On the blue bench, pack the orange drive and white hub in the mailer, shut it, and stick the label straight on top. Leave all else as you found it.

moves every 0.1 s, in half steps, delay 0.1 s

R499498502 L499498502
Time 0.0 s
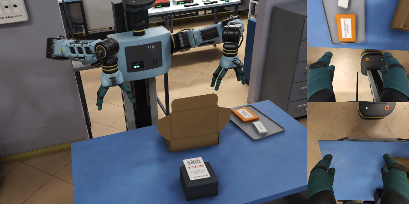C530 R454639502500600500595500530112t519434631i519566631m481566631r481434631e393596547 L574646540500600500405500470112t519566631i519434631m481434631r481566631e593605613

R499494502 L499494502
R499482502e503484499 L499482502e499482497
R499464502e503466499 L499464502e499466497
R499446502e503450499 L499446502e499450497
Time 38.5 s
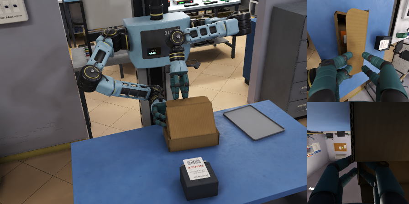C530 R503658490518502402598501519000t519493630i519506630m481507630r481494630e425625530 L517637503497591458516459410021t519517631i519480632m481477633r481517631e588589559

Li500501500m500505498
Li500504499
Lm500504499
Li500503499
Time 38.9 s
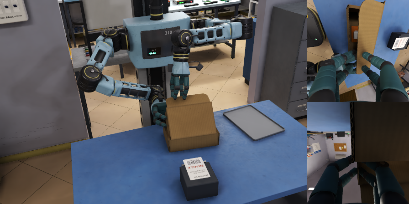C530 R503658490519502402598501519000t519493630i519506630m481507630r481494630e425625530 L517638505490594469517471406019t519517631i519482632m481483631r481517631e589591559

hold
Rt500505498i500493497m500494497r500507497 L500504504497502497500
Rt500501500i500501500m500501500r500501500 L502508507492504493500
R500498504t500498500i500502500m500502500r500498500 L502514507489504489500e497490501
R500498506t500496500i500504500m500504500r500496500 L502514507489504489500
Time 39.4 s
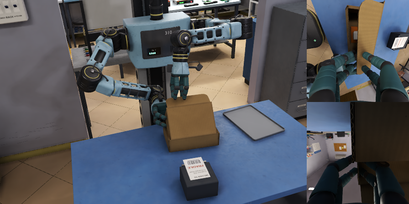C530 R503658490519502402598501519000t519492630i519508630m481509630r481493630e425625530 L517639505492594466514467407019t518518631i519482632m481483631r481517631e589591559

R496498520498500499500t500489500i500511500m500510500r500488500 L502512505490502492500
R492498544496500494500t500477500i500524500m500523500r500476500 Lt500499499
R480496567497494490500t500471501i500530501m500528501r500470501 Lt500498499
R466496581499482485500 L501502503
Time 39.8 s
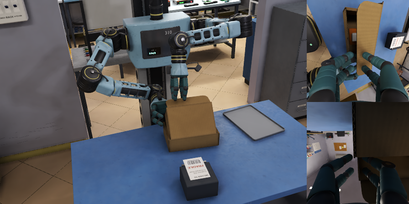C530 R502658496520500402598498520041t519470631i519527631m481528631r481473631e424627531 L517641505495592461512462408019t518517631i519483632m481483631r481517631e589590559

R441494565506466485500m500513500e386482546
R414494529515452489500e322446588
R407494479531446491500e301416625
R420498430546448492500 Lt501499500
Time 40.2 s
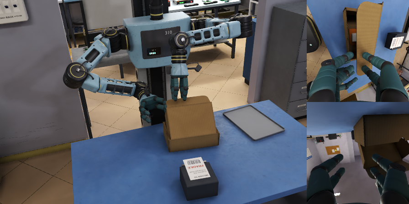C530 R490657502542506409590489541065t519459631i519541631m481540631r481460631e400620542 L517641505495592461512462408019t518517631i519483632m481483631r481517631e589590559

R446500391559454491500m500501500
R471502364566462489500 Lt501498500
R499498358572466487500 Lt500498500
R527490365570464486500
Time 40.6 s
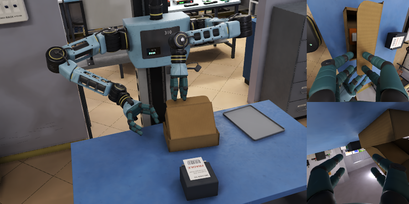C530 R485660482563533430578467554066t519459631i519541631m481541631r481459631e389609552 L517641506495592461512462408018t519517631i519483632m481483631r481517631e589590559

R554482384566460485500
R576480403562454483500e616440401
R593484427560452485500e640470400
R605492451559450491500e660498408
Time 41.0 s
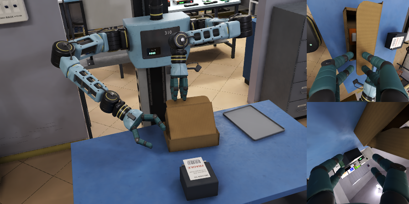C530 R496659465581547464559440554066t519459631i519541631m481541631r481459631e406599536 L517641505496592461512462408018t519516631i519483632m481483631r481517631e589590559

R608500482555454498500
R602506514547460505500
R582510538536472507500e594524472 L500508504490498494500
R554510549521484506500 L499522508469492481500t500500501
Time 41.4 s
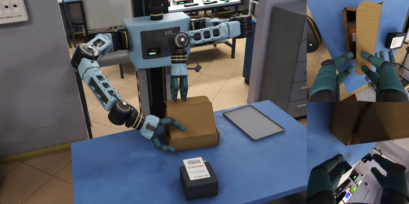C530 R513660465585553500547425547066t519459631i519541631m481541631r481459631e430601526 L517641505496592460512461409017t519516631i519483632m481483631r481517631e588589559

R529508541 L499534508449490476500
R511504528499496502500 L497540507439492481500t500501500
R504500517494496500500 L499542504440496488500t500501500
R502500511491494501500 L501542503449500493500
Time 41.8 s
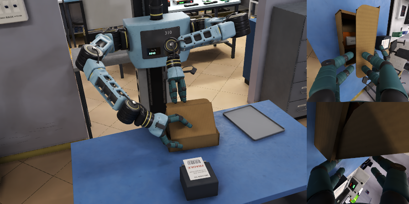C530 R517661471584554504546425547066t519459631i519541631m481541631r481459631e430602526 L517646506509575434510434426018t519516631i519483632m481483631r481517631e585588558

R501500509487492501500 L500542500463500496500
R500500511484490502500 L500540500477502499500
R501502513481488504500 L500540500489500500500
R501502513479486505500 L501540503499500502500
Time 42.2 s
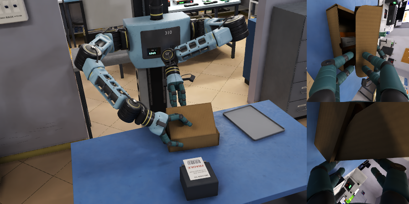C530 R517661472583555504544429554066t519458631i519541631m481541631r481459631e429601527 L517651506510562422508422438018t519517631i519483632m481483631r481517631e583590557

R501502513478486507500 L501540503506500500500
R503504514477486510500 L500538504512500502500
R503504514480488514500 L500536506516500502500r500501501
R506506513481488516500 L499534508518500503500t500502501
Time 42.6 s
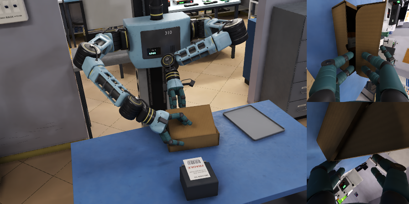C530 R517661474580560503543440567066t519459631i519540631m481541631r481459631e428599527 L517659507510566425509425435016t519515631i519483632m481483631r481515630e582594555

R505506510485490518500 L500530506514500501500t500503501
R505506510487492516500 L500528506t500504501
R503504508488492515500i500502500 L500524506r500503502
R503504508489494513500 L500522506500500500500r500504502
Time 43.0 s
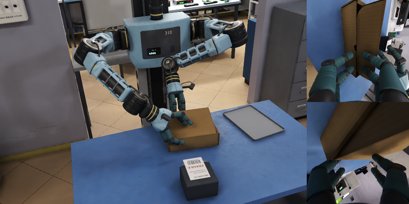C530 R518662475574567502544449574065t519459631i519540631m481541631r481459631e430595527 L517664509509570430509429430017t519516631i519483632m481483631r481515631e582597555

R503504508492494510500 L500518504497500501500t499504501r500504501
Lt499504501
Lr500504501
Ri500502500 Lr500504501
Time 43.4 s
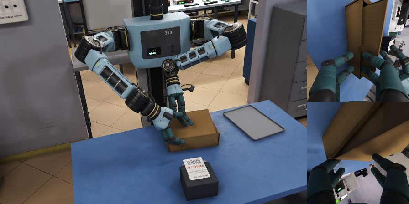C530 R518662475572570501544453576066t519458631i519540631m481541631r481459631e431593527 L517666509509570429510428431018t518517631i519483632m481483631r481516631e582598555

R501502503499500502500
Lt500503501
Rt500501500i500502500 Lr500504501
Rt500501499i500502500
R504502501497498503500 L501500498
R507504498495496507500i500502500e509506499 L500500500
R506506500491494512500 L500498504503500499500t501503501
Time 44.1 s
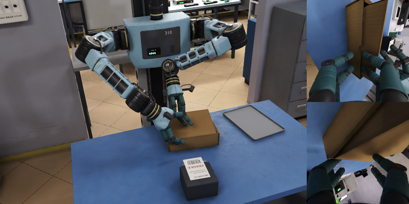C530 R518662475571571501544455577067t519459630i519542631m481541631r481459631e432593527 L516666510509570429510428431019t518517631i519483632m481483631r481517631e582598555

R507508503490494515500 L500494511508500501500
R506510507486492518500t500499501 L506486511512496509500r500503500
R507510509485490522500i500498501 L516480513516492519500t500501500r500501500
R506510511482486523500 L528472511522484532500t500498499r500498499
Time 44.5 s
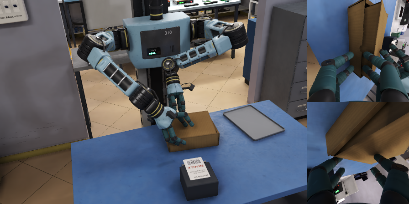C530 R519663475564577500544463582069t519459631i519544631m481541631r481459631e435591527 L517664511508574433514433427021t519520632i519483632m481483631r481520632e584597556

R506512511482486523500i500497501 L537466510528480543500
R504512512483484521500 L543462506532474549500
R502510511485484518500i500498501 L546462498535468552500t500499500r500498500e584502554
R499508508488488515500i500497501 L546468488535462552500
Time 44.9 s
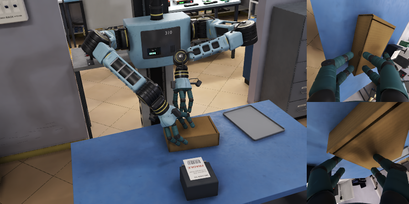C530 R520665476555584498540476588068t519458631i519542631m481541631r481459631e440587528 L524659512495585448540454421019t519518631i519483632m481483631r481518631e598598563

R498506506490490509500 L545474477535458552500
R497500503488492498500i500497500 L548482465535454548500
R496492500482488486500i500496500 L548486459536452546500
R495480496471486476500 L546490453534450545500
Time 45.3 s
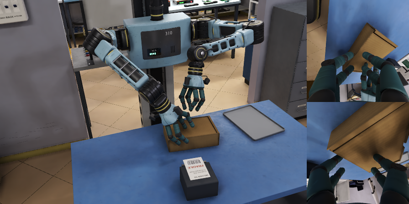C530 R520664477555583495536482592068t519458631i519543631m481541631r481459631e439586528 L532656508480591463569487429019t519518631i519483632m481483631r481517631e606601570

R495466492462486466500i500495500 L546488453534450545500
R497458490451486462500i500497500 L546490453535448543500
R497458490443490459500i500501500 L549488452535448542500
R497460490437496463500 L550488449537446538500e497512497
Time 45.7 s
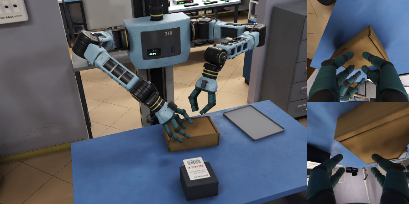C530 R520658475571567481526500597065t519458631i519539631m481541631r481459631e426590529 L539654500466590474586520454019t519518631i519483632m481483631r481517631e609605572

R498460489432502469500 L553488446536446535500e491508490
R499460485430508481500 L551488447535448531500
R503462482428512491500 L547488450533452526500
R504462478430518503500e541452499 L540490458527460519500
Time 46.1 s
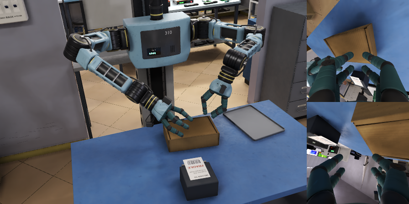C530 R520651471578544456530534589066t519458631i519541631m481541631r481459631e420589531 L548652491455587481589543488019t519518631i519483632m481483631r481517631e607606570

R502464473433522513500e556448498 L531492469520468514500
R500470468437528525500e568456496 L519494484512480509500
R501478464441530535500e577464495
R501490464450532547500e584476494 L503498499
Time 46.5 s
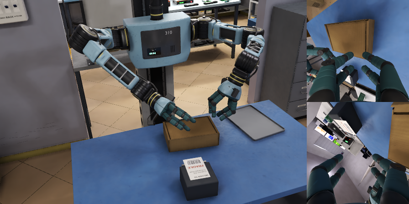C530 R520646465567531432535568565066t519458631i519541631m481541631r481459631e430581531 L552651486452586483587550505019t519518631i519483632m481483631r481517631e605606568

R501502464457532554500e586488493
R502514467468534560500e588498494
R505522470475534563500e586512493
R506526474485532561500e580522492 L499500504500500500500
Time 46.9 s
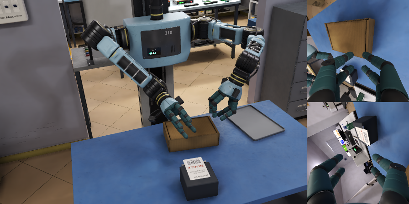C530 R520647459545531417521587544066t519459631i519541631m481541631r481459631e440580530 L552651486452586483587550505019t519518631i519483632m481483631r481517631e605606568

R508526479493528557500e571530493
R506520485499524547500e556532494
R504516491501520535500e541532494 L497498501
R501508496502512522500e525522497
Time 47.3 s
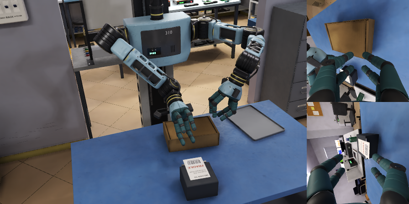C530 R521651455518538409497592538066t519459631i519541631m481541631r481459631e453584529 L552651486452586483587550506019t519518631i519483632m481483631r481517631e605606568

hold
hold
hold
hold
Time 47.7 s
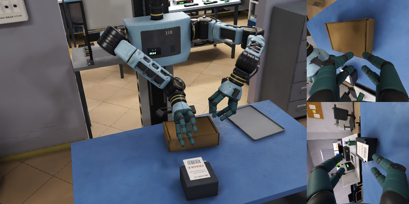C530 R520652455514539409493592539066t519459631i519541631m481541631r481459631e455586529 L552651486452586483587550506019t519518631i519483632m481483631r481517631e605606568

R501516492t500505500i500494500m500494500r500506500e499530491
R503532482t500511500i500488500m500488500r500512500e499550487
R503546471t500511500m500488500e499568485
R503550469t500512500i500488500m500488500r500512500e501572487 L499500502
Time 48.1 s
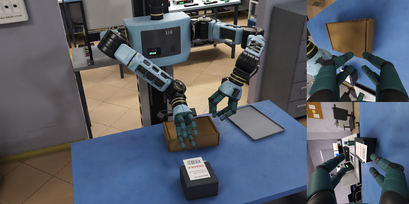C530 R521656452514539409494592539049t519467631i519532631m481532631r481468631e455592527 L552651486452586483587550506019t519518631i519483632m481483631r481517631e605606568

R503542471t500512500i500487500m500488500r500512500e504564491
R502532473t500513500i500488500m500488500r500513500e507554494
R502522473t500504499i500494499m500494499r500506499e505544498
R502516473t500505500i500495500m500496500r500504500e509538499
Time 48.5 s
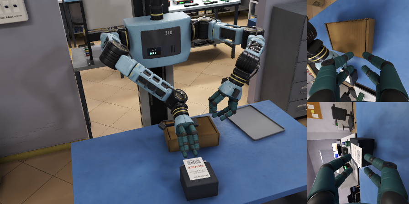C530 R522662447514539409493592539023t519481631i519520631m481520631r481480631e455601526 L552651486452586483587550506019t519518631i519483632m481483631r481517631e605606568

R504512474t500504498i500494498m500495498r500505498e509536499
R502510477t500509498i500488497m500489497r500511497e510532502
R501506486t500502499i500497499m500497499r500503499e506526500
Rt500504499i500494498m500494498r500506498e502516501
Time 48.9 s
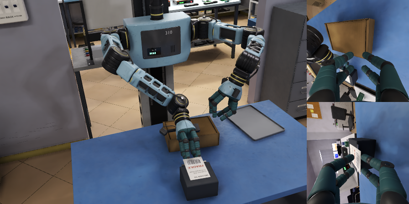C530 R523665442514539409493592539009t519487630i519512629m481513629r481487629e456606526 L552651486452586483587550506019t519518631i519483632m481483631r481517631e605606568

Rt500496502i500505502m500504502r500496502
Rr500496502
hold
Rt500499500
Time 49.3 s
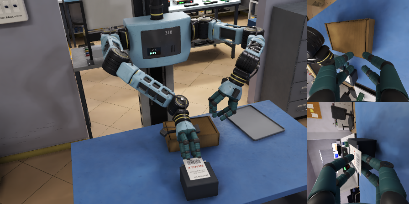C530 R523665442514539409494592539016t519483631i519516631m481516631r481484631e456607526 L552651486452586483587550506019t519518631i519483632m481483631r481517631e605606568

Rt500506500i500495500m500496500r500504500 Lt500511500i500489500m500488500r500512500
Rr500505500 Lt500515500i500484500m500484500r500516500
Rm500495500r500505500
Rt500506500i500495500m500495500r500505500
